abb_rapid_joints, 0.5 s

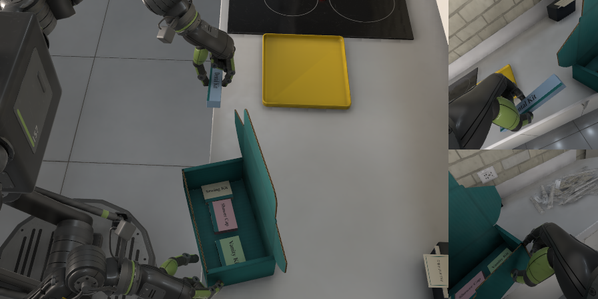R joints -5 46 13 138 33 -66 93, 455 -290 49, 58 59 -56, 71 -70 0, 34, tips 15 13 124, 15 80 126, 6 43 74, -10 40 66, -21 39 60. L joints 101 47 -79 122 72 -85 79, 452 113 131, 0 -16 -99, -100 0 0, 13, tips 15 -28 124, 15 -66 125, 7 -45 62, -11 -43 56, -22 -41 51. Torso joints 332. Base. Camera 506 -711 1023, -2 58 -81, 100 5 0
T_ROB_R: MoveAbsJ [-5.1,45.8,12.8,137.7,32.7,-66.3,92.9], vmax, fine, tool0;
T_ROB_R: g_MoveTo 34.1;
T_ROB_R: Set_thumb [15.0,12.8,124.0];
T_ROB_R: Set_index [14.9,80.3,125.6];
T_ROB_R: Set_middle [6.3,43.5,74.0];
T_ROB_R: Set_ring [-9.8,40.3,66.3];
T_ROB_R: Set_little [-21.3,38.9,60.0];
T_ROB_L: MoveAbsJ [101.0,46.6,-79.4,122.0,72.1,-84.5,78.9], vmax, fine, tool0;
T_ROB_L: g_MoveTo 12.5;
T_ROB_L: Set_thumb [15.3,-27.7,124.3];
T_ROB_L: Set_index [15.0,-65.5,125.2];
T_ROB_L: Set_middle [6.8,-44.9,62.4];
T_ROB_L: Set_ring [-10.5,-42.5,56.1];
T_ROB_L: Set_little [-21.9,-41.5,51.3];
Set_torso [331.7];
Set_base [0.0,0.0,0.0];

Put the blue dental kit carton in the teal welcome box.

T_ROB_R: MoveAbsJ [2.9,41.7,2.2,139.7,22.8,-73.4,97.7], vmax, fine, tool0;
T_ROB_R: Set_thumb [15.1,12.7,124.0];
T_ROB_R: Set_index [14.9,80.4,125.6];
T_ROB_R: Set_middle [6.3,43.5,74.2];
T_ROB_R: Set_ring [-9.8,39.9,65.5];
T_ROB_R: Set_little [-21.0,38.9,60.1];
T_ROB_L: g_MoveTo 0.0;
T_ROB_L: Set_thumb [16.1,-37.9,121.6];
T_ROB_L: Set_index [16.5,-55.9,122.7];
T_ROB_L: Set_middle [6.7,-45.0,62.7];
T_ROB_L: Set_ring [-10.3,-42.4,56.2];
T_ROB_L: Set_little [-21.5,-41.5,51.4];
Set_base [0.0,-0.1,0.0];
